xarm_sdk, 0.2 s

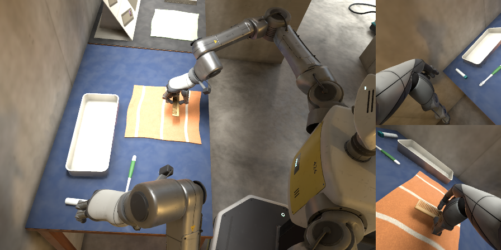R 593 -265 60, -1 0 -100, 98 21 -1, 11, tips 17 32 123, 18 69 124, 7 49 68, -11 46 60. L 603 302 280, 0 0 -100, -100 0 0, 104, tips 9 10 133, 25 -112 135, 6 -113 135, -11 -113 131. Base. Camera 441 502 980, 7 -59 -80, -96 -25 10
right.set_servo_cartesian([592.7, -264.9, 60.3, -179.6, -0.3, 102.2])
right.set_gripper_position(92)
right.move_thumb(16.5, 31.7, 122.7)
right.move_index(18.2, 69.5, 123.5)
right.move_middle(6.6, 48.7, 68.1)
right.move_ring(-10.7, 46.2, 60.2)
left.set_servo_cartesian([603.2, 302.0, 280.2, 179.8, 0.0, -90.0])
left.set_gripper_position(850)
left.move_thumb(8.8, 9.9, 133.1)
left.move_index(24.9, -112.5, 134.8)
left.move_middle(6.5, -112.6, 135.3)
left.move_ring(-11.4, -113.3, 131.3)
base.move(0.0, 0.0, 0.0)

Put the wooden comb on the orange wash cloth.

right.set_servo_cartesian([592.6, -263.8, 45.1, -179.7, -0.2, 102.2])
right.set_gripper_position(0)
right.move_thumb(17.5, 38.9, 120.4)
right.move_index(19.0, 63.7, 121.7)
right.move_middle(6.7, 47.9, 68.8)
right.move_ring(-10.7, 45.4, 60.9)
left.set_servo_cartesian([602.3, 302.3, 280.8, 179.8, 0.0, -90.0])
